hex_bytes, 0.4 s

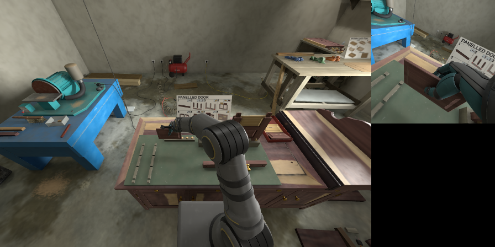R -99 601 519, -38 92 -5, 1 6 100, 11, tips 13 29 104, 19 53 103, 3 52 102. Base. Head 0 45. Camera 806, 0 71 71, 100 0 0

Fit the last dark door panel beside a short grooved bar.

48F70D3A084C7B183BFFF800800800800800800800800800800800800800800
